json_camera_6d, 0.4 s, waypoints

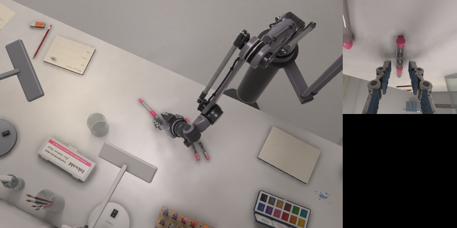R -42 22 1422, -47 -19 86, -73 64 -26, 34. Camera 1380, 4 -32 -95
{"arm": {"position": [-0.042, 0.022, 1.422], "rotation": [0.501, 0.748, 0.436, -0.726, 0.637, -0.259], "gripper": 0.034}}

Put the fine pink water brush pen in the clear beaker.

{"arm": {"position": [-0.042, 0.023, 1.427], "rotation": [0.502, 0.748, 0.433, -0.727, 0.637, -0.258], "gripper": 0.034}}
